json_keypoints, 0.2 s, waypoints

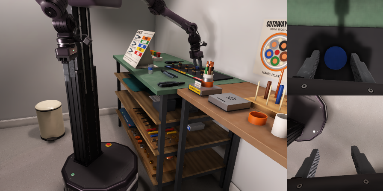R 140 -309 968, 0 0 -100, 49 -87 0, 58. L 461 623 876, 20 21 -96, 73 -69 0, 56. Base. Camera 775 -878 1187, -43 83 -35, 89 46 2
{"right": {"points": [140.0, -308.7, 1088.5, 121.0, -275.2, 968.4, 159.4, -342.7, 968.6]}, "left": {"points": [437.1, 597.7, 990.6, 488.6, 596.8, 875.7, 433.1, 649.1, 875.7]}, "base": [0.0, 0.0, 0.000]}

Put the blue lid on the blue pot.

{"right": {"points": [140.2, -308.7, 1088.4, 121.1, -275.1, 968.4, 159.6, -342.6, 968.5]}, "left": {"points": [438.5, 598.2, 990.5, 490.3, 597.5, 875.7, 434.8, 649.7, 875.7]}}
